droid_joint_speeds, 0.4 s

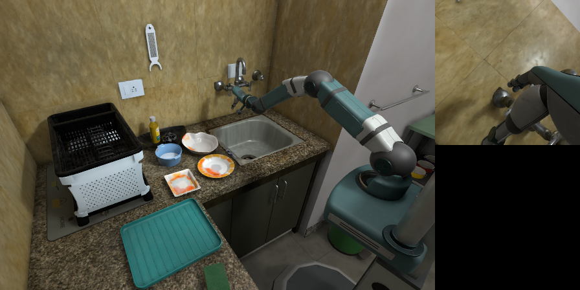R joints 8 59 72 -41 0, 889 -101 213, 79 -11 -61, 60 -8 80, 96, tips 15 -12 123, 21 106 124, 4 106 125. Torso joints 693. Base. Camera -20 775 762, 62 -54 -57, -65 -76 1

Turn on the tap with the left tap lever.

[0.07, 0.07, -0.16, 0.09, 0.00, 0.00, 0.000, 0.000, 0.000, 0.000, 0.000, 0.000, 0.000, 0.000, 0.000, 0.000, 0.000, 0.000, 0.000]
